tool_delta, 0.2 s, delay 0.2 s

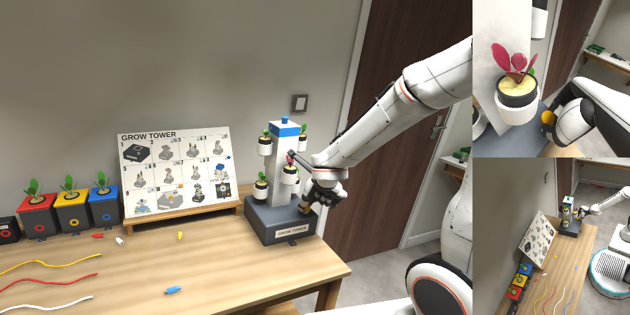R 264 497 749, -25 93 26, 73 0 68, 18, tips 22 39 176, 22 93 178, 9 64 89, -15 61 80, -31 59 72. Base. Camera 616, 1 39 92, 100 -3 0

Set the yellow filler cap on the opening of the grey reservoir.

R500499500500500500499t500500500i500500500m500500500r500500500l501499500 B500500500
